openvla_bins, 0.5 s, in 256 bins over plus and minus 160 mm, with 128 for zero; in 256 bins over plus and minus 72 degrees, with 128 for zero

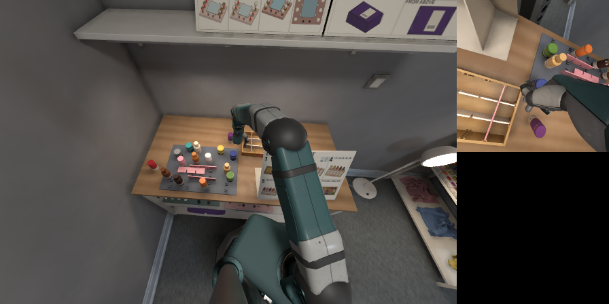R 79 -81 887, 30 -5 95, -41 90 17, 0, tips 53 71 94, 20 42 117, 6 40 64. Base. Head 35 58. Camera 850, 0 -53 -85

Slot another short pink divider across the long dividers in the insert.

55 181 100 126 155 172 0 128 128 128 128 128 128 128 128 128 128 128 128 128 128
